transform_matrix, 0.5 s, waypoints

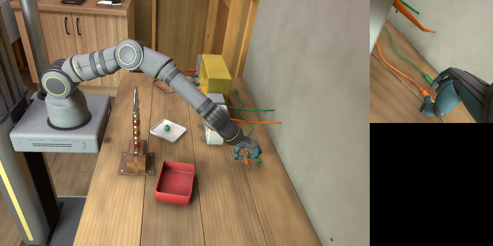R 676 -172 17, 14 0 -99, 99 -3 13, 14, tips 14 21 91, 14 58 92, 5 37 62. Base. Camera 375 -840 644, 10 81 -58, 99 -6 8
matrix: 0.033 0.990 0.135 0.676 0.999 -0.034 0.002 -0.172 0.007 0.135 -0.991 0.017; gripper: 0.014; thumb: 0.014 0.021 0.091; index: 0.014 0.058 0.092; middle: 0.005 0.037 0.062
base: 0.000 0.000 0.000

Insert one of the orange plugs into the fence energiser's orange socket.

matrix: 0.042 0.990 0.135 0.678 0.999 -0.042 -0.005 -0.172 0.001 0.135 -0.991 -0.001; gripper: 0.004; thumb: 0.015 0.026 0.091; index: 0.015 0.048 0.092
